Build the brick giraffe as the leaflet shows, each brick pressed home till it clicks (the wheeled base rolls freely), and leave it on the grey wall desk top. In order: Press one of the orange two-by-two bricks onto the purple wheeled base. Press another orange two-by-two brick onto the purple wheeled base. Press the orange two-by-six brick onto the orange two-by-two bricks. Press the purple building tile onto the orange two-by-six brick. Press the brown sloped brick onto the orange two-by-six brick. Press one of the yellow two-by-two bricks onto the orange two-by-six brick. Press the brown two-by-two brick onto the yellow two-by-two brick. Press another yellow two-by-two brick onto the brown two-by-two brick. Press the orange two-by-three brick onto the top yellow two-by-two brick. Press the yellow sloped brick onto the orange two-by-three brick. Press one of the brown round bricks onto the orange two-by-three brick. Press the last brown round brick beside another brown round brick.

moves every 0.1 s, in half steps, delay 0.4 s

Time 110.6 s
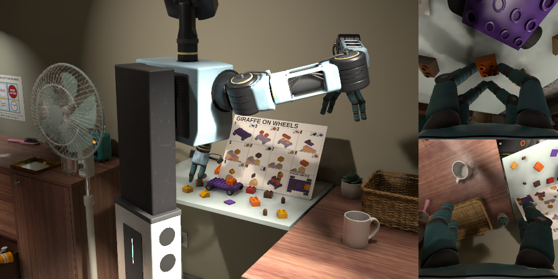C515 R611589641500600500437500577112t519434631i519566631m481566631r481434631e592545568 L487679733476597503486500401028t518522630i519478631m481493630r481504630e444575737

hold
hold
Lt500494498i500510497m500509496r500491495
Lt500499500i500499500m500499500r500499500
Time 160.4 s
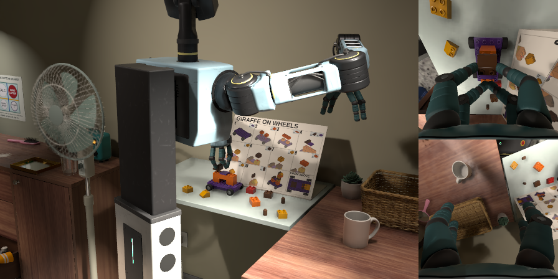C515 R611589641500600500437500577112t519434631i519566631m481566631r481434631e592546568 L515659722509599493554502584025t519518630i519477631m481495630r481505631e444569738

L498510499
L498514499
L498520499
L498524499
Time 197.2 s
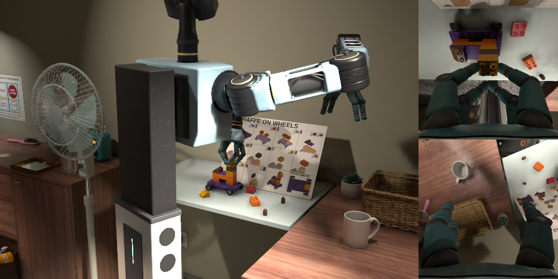C515 R611589641500600500437500577112t519434631i519566631m481566631r481434631e592546568 L522653713485597481584502446025t519520629i519479630m481496630r481505630e460571737

Lt500518501i500484500m500474500r500525500
Lt500516501i500486500m500475501r500524501
Lt500508501i500493500m500480500r500519500
Lt500498500i500500501r500509500
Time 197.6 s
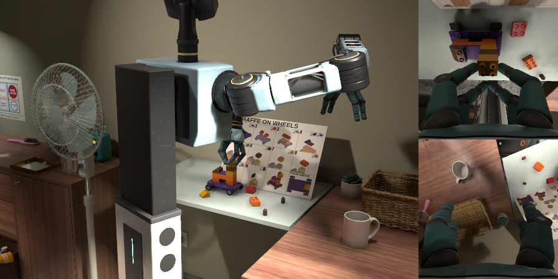C515 R611589641500600500437500577112t519434631i519566631m481566631r481434631e592546568 L522653713485597481584502446030t519523630i519476631m481493630r481508630e460571737

Li500502500
Lm500498500r500502500
L499496498
L499492498e506488500
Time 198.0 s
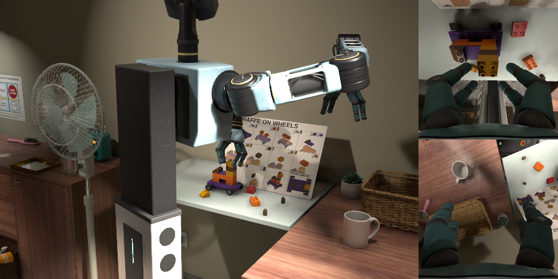C515 R611589641500600500437500577112t519434631i519566631m481566631r481434631e592546568 L522653713485597481584502445058t519538631i519464631m481470631r481530631e460571737

L499486498e504486501
L498480499e502486501
L498480499e498496501
L499476496500498500500e498494501
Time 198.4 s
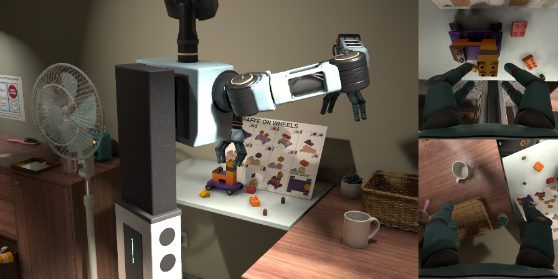C515 R611589641500600500437500577112t519434631i519566631m481566631r481434631e592546568 L522653713485597481584502446052t519534631i519466631m481467631r481533631e460571737

L506466486502490499500
L518458470503478497500
L538470443507460496500
L554498422509444495500
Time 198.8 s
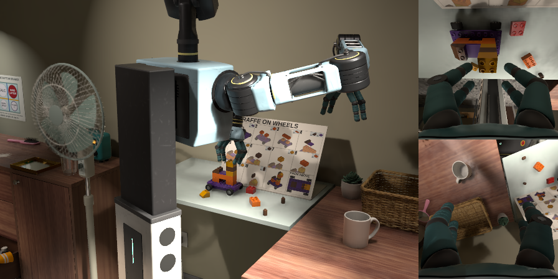C515 R611589641500600500437500577112t519434631i519566631m481566631r481434631e592546568 L522650713485597481584502445052t519534631i519466631m481466631r481534631e460569738

L563534407511436495500
L564564404511434495500
L561586407511438495500
L557598415509444495500
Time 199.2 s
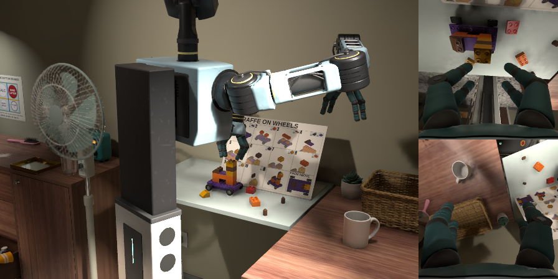C515 R611589641500600500437500577112t519434631i519566631m481566631r481434631e592545568 L525645709488598481589502454052t519534631i519466631m481466631r481534631e461568738

L551598423509452495500
L543590433507462496500e570550455
L534572446505474496500
L526552459503482497500
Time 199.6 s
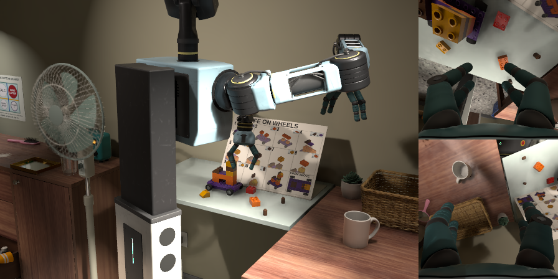C515 R611589641500600500437500577112t519434631i519566631m481566631r481434631e592545568 L535653694496599485599502488052t519534631i519466631m481466631r481534631e473572734

L515532473
L508516485
L502506493
hold
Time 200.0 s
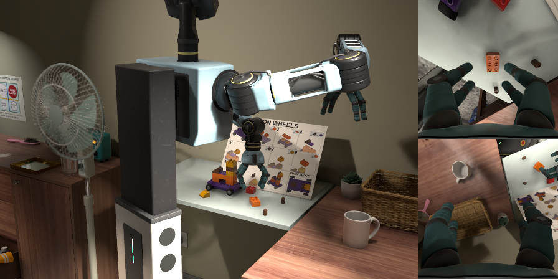C515 R611589641500600500437500577112t519434631i519566631m481566631r481434631e592545568 L543668683500599489599501512052t519534631i519466631m481466631r481534631e485581727

hold
L498502501t500499500i500501500m500501500r500499500
L498512501t500495500i500505500m500505500r500495500
L500524500
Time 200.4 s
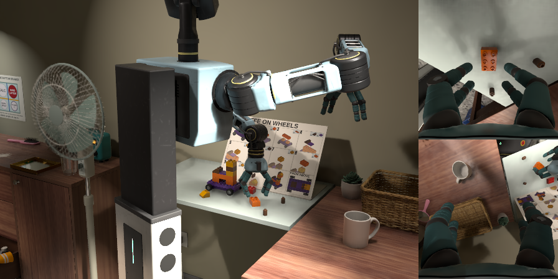C515 R611589641500600500437500577112t519434631i519566631m481566631r481434631e592545568 L545672679501599490599501516052t519534631i519466631m481466631r481534631e488583724

L500534500501502498500t500495500i500505500m500505500r500495500
L500538500t500496500i500505500m500505500r500495500
L498534501t500496500i500505500m500505500r500495500
L498524501500500500500t500496500i500505500m500505500r500495500
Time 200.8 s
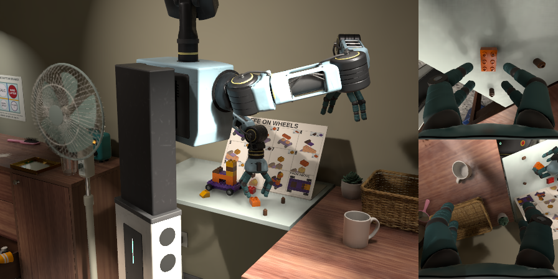C515 R611589641500600500437500577112t519434631i519566631m481566631r481434631e592545568 L546673679501599489599500516047t519531631i519468631m481468631r481532631e488584724

L496514499t500496500i500505500m500505500r500495500
Lt500496500i500505500m500505500r500495500
Lt500496500i500505500m500505500r500495500
L498500501t500501500i500501500m500505500r500495500
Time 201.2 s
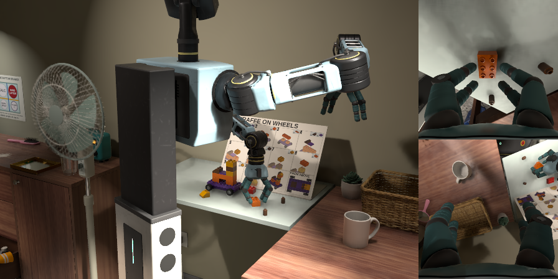C515 R611589641500600500437500577112t519434631i519566631m481566631r481434631e592545568 L546679679502599490599500515036t519526631i519473631m481474631r481526631e489587722

Li500499500m500505500r500495500
Lm500505500r500495500
Lm500505500r500495500
Lm500505500r500495500
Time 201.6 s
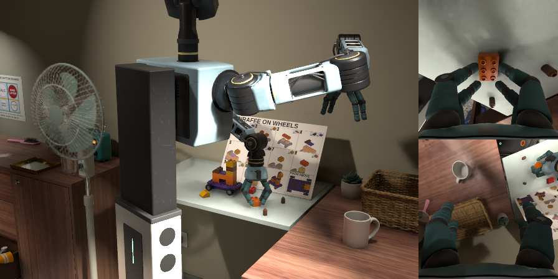C515 R611589641500600500437500577112t519434631i519566631m481566631r481434631e592545568 L546680679502599490599500516029t519523631i519477631m481480631r481520631e489588722

Lm500505500r500495500
Lm500505500r500495500
Lm500505500r500495500
Lm500505500r500495500
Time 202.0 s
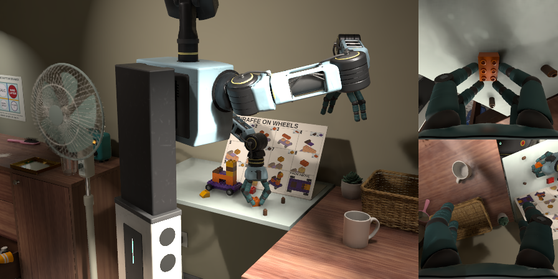C515 R611589641500600500437500577112t519434631i519566631m481566631r481434631e592545568 L546680679502599490599500516031t519524631i519476631m481485631r481515631e489588722

Lm500505500r500495500
Lt500496499i500508498m500507497r500494497
L498496499t500496501i500505500m500503500r500497500
L498490499t499500500i500501500m500502499r500498499
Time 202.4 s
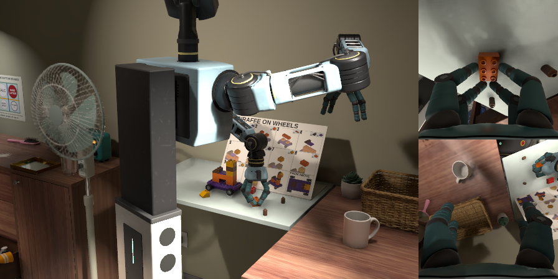C515 R611589641500600500437500577112t519434631i519566631m481566631r481434631e592545568 L546680679502599490599500516031t519524631i519476631m481491631r481509631e489588722

L497472503500498500500t500490496i500516494m500517491r500483491
L494446508500492500500t500480491i500531485m500530480r500470480
L486418523500482500500t500474488i500539478m500536472r500464472
L475396543500466500500t500476489i500538478
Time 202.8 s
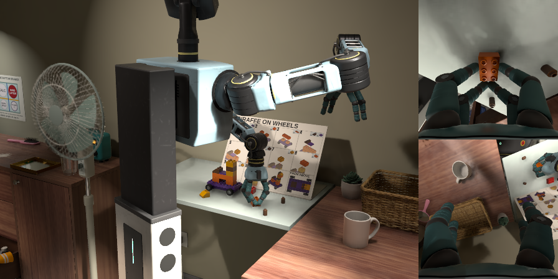C515 R611589641500600500437500577112t519434631i519566631m481566631r481434631e592545568 L546680679502599490599500516029t519523631i519478631m481493631r481507631e489588722

L464386562500452500500
L454386580500440500500
L450392592498434501500e404438549
L445400597499432502500
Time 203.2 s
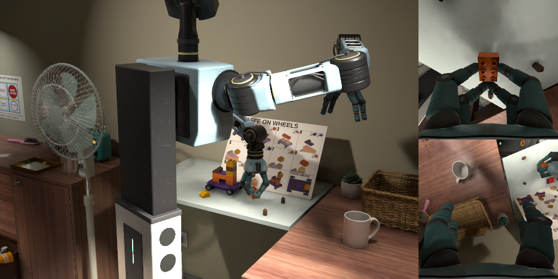C515 R611589641500600500437500577112t519434631i519566631m481566631r481434631e592545568 L545671681503599490598500521025t519521629i519480631m481495630r481505630e487584724

L447410597499432502500
L448422594499436502500
L455442582501442502500
L463466567501454502500
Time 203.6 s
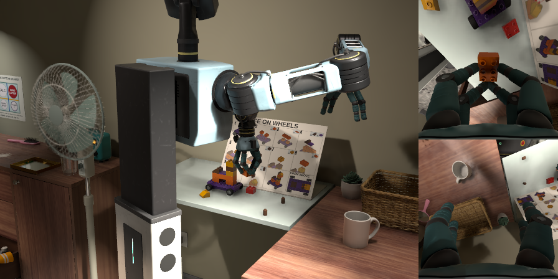C515 R611589641500600500437500577112t519434631i519566631m481566631r481434631e592545568 L538653694507599491586499552025t519520629i519480631m481495630r481505630e474574734

L474486545501468502500
L484498525501482502500
L493504510
hold
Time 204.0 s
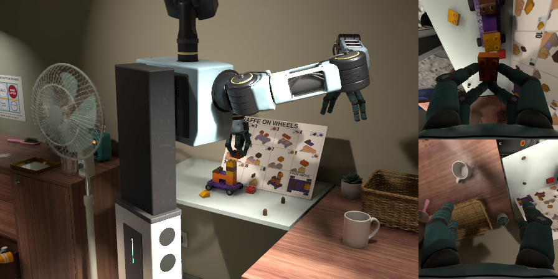C515 R611589641500600500437500577112t519434631i519566631m481566631r481434631e592545568 L531641709509599493563500578025t519520629i519479631m481495630r481505630e458567738

L498502501500498500500
hold
hold
L499510498498500501500
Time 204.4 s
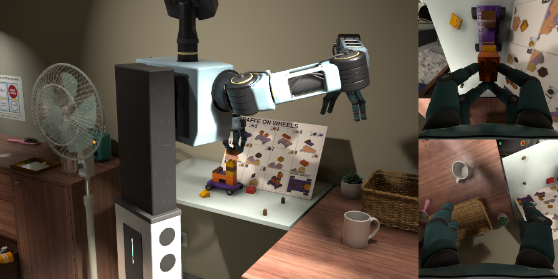C515 R611589641500600500437500577112t519434631i519566631m481566631r481434631e592545568 L529641714509599494554500584025t519520629i519479631m481495630r481505630e453567738

L499518498494498500500
L499524498
L500520500
L500514500
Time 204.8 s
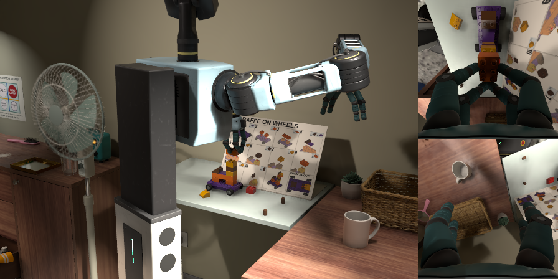C515 R611589641500600500437500577112t519434631i519566631m481566631r481434631e592545568 L529641714509599494553500585025t519520629i519479631m481495630r481505630e453567738

hold
hold
hold
hold
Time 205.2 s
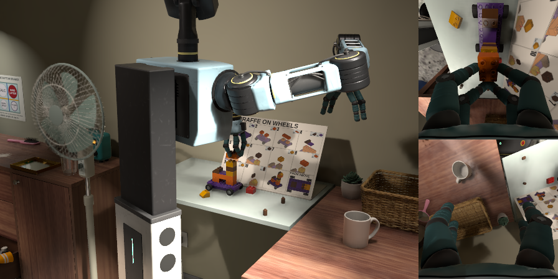C515 R611589641500600500437500577112t519434631i519566631m481566631r481434631e592545568 L529644714509599492553503585025t519520629i519479631m481495630r481505630e453568738

L498504499501502502500t500477490i500539477
L497510497
L497512497
L499512498
L499510498
L498510499
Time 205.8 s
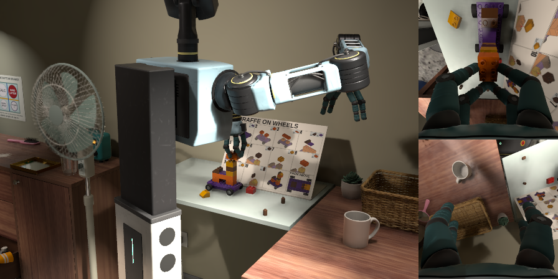C515 R611589641500600500437500577112t519434631i519566631m481566631r481434631e592545568 L529645714508599492553503585025t519520629i519480631m481495630r481505630e453569738

L498510499
L498514499
L498520499
L498524499
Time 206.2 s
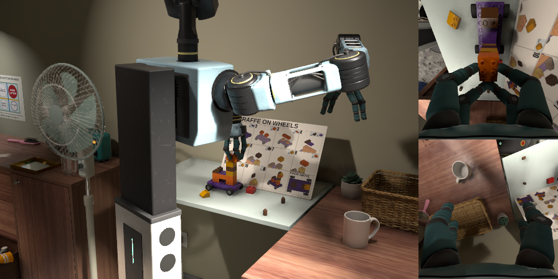C515 R611589641500600500437500577112t519434631i519566631m481566631r481434631e592545568 L529647714508599492554503584025t519520629i519480631m481495630r481505630e454570738

L498522499498500501500
L498518499t500476490i500538478
L496508501
L496500501
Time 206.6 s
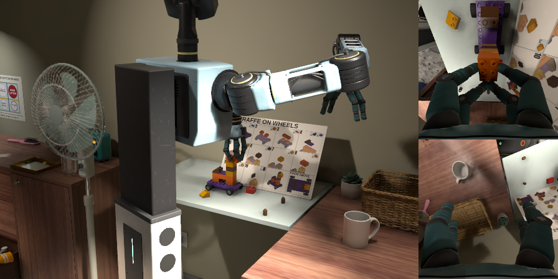C515 R611589641500600500437500577112t519434631i519566631m481566631r481434631e592545568 L529649713508599492553503584025t519521629i519480630m481495630r481505630e455570738

L496498501
hold
hold
hold
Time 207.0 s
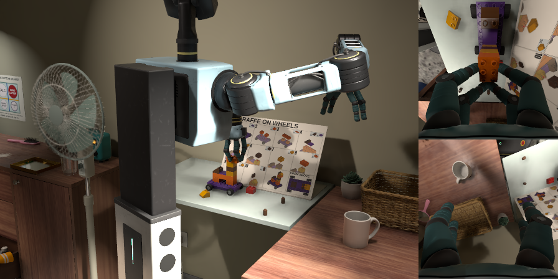C515 R611589641500600500437500577112t519434631i519566631m481566631r481434631e592545568 L529649713507599492554503584024t519521629i519480630m481495630r481505630e455570738

hold
hold
Lt500487496i500521492m500520489r500480489
Lt500501500i500501500m500499500r500499500
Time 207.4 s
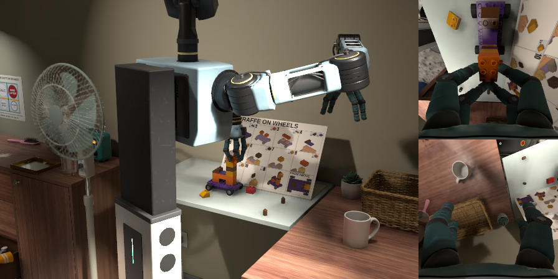C515 R611589641500600500437500577112t519434631i519566631m481566631r481434631e592545568 L529649714507599491553503584025t519521629i519480630m481495630r481505630e455570738

Lt500502500i500498500m500498500r500502500
Lt500504500i500496500m500496500r500504500
Lt500511501i500490500m500485500r500516500
Lt500518501i500483500m500474500r500526500
Lt500512501i500489500
Lt500502500i500496500
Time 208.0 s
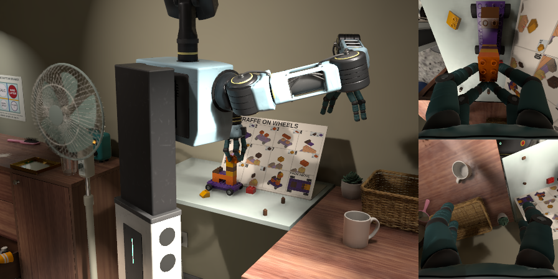C515 R611589641500600500437500577112t519434631i519566631m481566631r481434631e592545568 L529649714507599491553503584029t519523629i519478631m481493631r481506631e455570738

Lt500496500
Lr500503500
L499498498t500498501
L499494498
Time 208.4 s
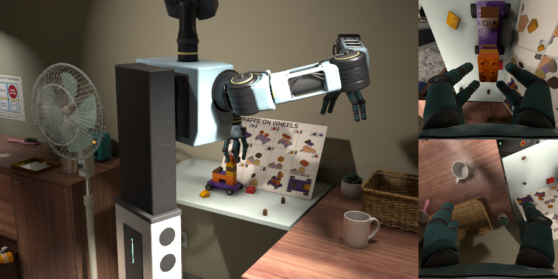C515 R611589641500600500437500577112t519434631i519566631m481566631r481434631e592545568 L529649714507599491553504584057t519538630i519465631m481472632r481527631e454570738

L499490498
L498484499
L498480499
L498478499e502484501
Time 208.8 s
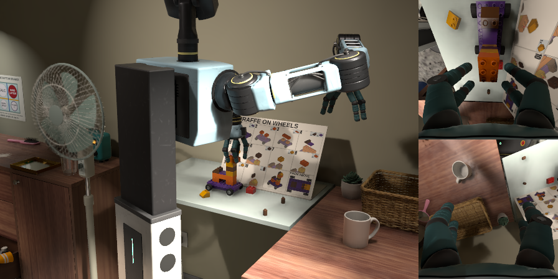C515 R611589641500600500437500577112t519434631i519566631m481566631r481434631e592545568 L529649714507599491553504584053t519534631i519465631m481466631r481534631e454570738

L499472488500506500500e502486501
L502458470500514500500e511482501
L502454443500532500500
L500464415500554500500
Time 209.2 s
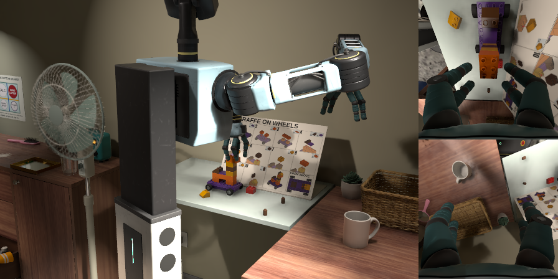C515 R611589641500600500437500577112t519434631i519566631m481566631r481434631e592545568 L529646713508599491553503584052t519534631i519465631m481466631r481534631e454570738

L494484400502574499500
L487506398502588499500
L478526409500594500500
L471540423499596498500e538514493
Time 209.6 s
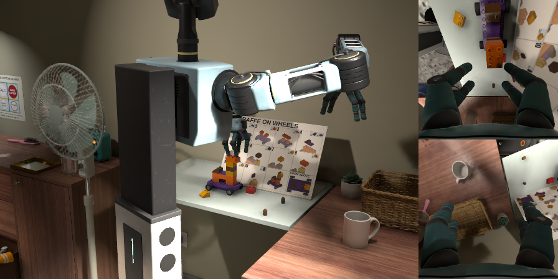C515 R611589641500600500437500577112t519434631i519566631m481566631r481434631e592545568 L529640708507599491562503578052t519534631i519465631m481466631r481534631e455567738

L465548435498598499500
L458554450499598498500
L452558462499598498500
L448562478499598498500
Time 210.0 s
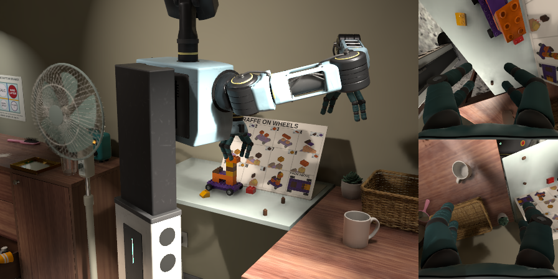C515 R611589641500600500437500577112t519434631i519566631m481566631r481434631e592545568 L527641692502599490591503541052t519534631i519465631m481466631r481534631e462568737

L441566492499598498500
L435568506499596498500e485514500
L428568525499594498500e474504503
L420566542499590498500e454500507
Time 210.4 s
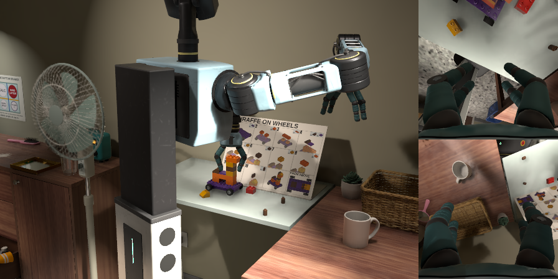C515 R611589641500600500437500577112t519434631i519566631m481566631r481434631e592545568 L520650685497599490599502487052t519534631i519465631m481466631r481534631e466571736

L419562557499582498500
L419552565500570500500e424506505
L427542565500554500500e420506503
L437530556500538500500e427506498
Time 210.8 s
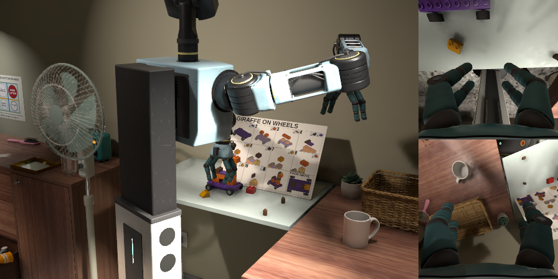C515 R611589641500600500437500577112t519434631i519566631m481566631r481434631e592545568 L510661686493599492578501438052t519534631i519465631m481466631r481534631e464573736

L455518540500524500500e439506497
L471510523e459510495
L484504511
hold
